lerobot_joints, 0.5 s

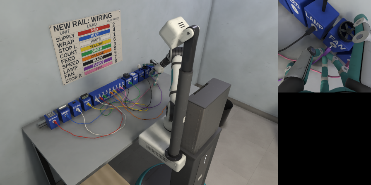R joints 50 46 77 48 57 22, 619 -421 48, 57 29 -77, -3 -93 -37, 10, tips 0 -13 147, 104 -34 136, 8 11 147, -7 11 146, -104 -34 136. Torso joints 543. Base. Camera -408 811 969, 57 -60 -57, -72 -69 1
{"j1.pos": 49.9, "j2.pos": 46.0, "j3.pos": 76.7, "j4.pos": 47.9, "j5.pos": 57.1, "j6.pos": 21.6, "grip.pos": 7, "thumb_x.pos": 0.0, "thumb_y.pos": -13.5, "thumb_z.pos": 147.2, "index_x.pos": 104.3, "index_y.pos": -34.0, "index_z.pos": 135.7, "middle_x.pos": 7.5, "middle_y.pos": 10.6, "middle_z.pos": 147.1, "ring_x.pos": -7.3, "ring_y.pos": 10.9, "ring_z.pos": 145.9, "little_x.pos": -104.3, "little_y.pos": -34.0, "little_z.pos": 135.9, "t1.pos": 543.3, "forward.pos": 0.0, "left.pos": 0.0, "turn_left.pos": 0.0}

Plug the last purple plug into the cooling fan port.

{"j1.pos": 48.1, "j2.pos": 47.0, "j3.pos": 71.6, "j4.pos": 40.0, "j5.pos": 59.8, "j6.pos": 32.3, "grip.pos": 0, "thumb_x.pos": 0.0, "thumb_y.pos": -10.3, "thumb_z.pos": 145.4, "index_x.pos": 105.3, "index_y.pos": -34.0, "index_z.pos": 135.7, "middle_x.pos": 5.4, "middle_y.pos": 7.7, "middle_z.pos": 145.6, "ring_x.pos": -6.0, "ring_y.pos": 9.0, "ring_z.pos": 144.7, "little_x.pos": -105.3, "little_y.pos": -34.0, "little_z.pos": 135.9, "t1.pos": 543.3, "forward.pos": -0.1, "left.pos": 0.0, "turn_left.pos": 0.0}
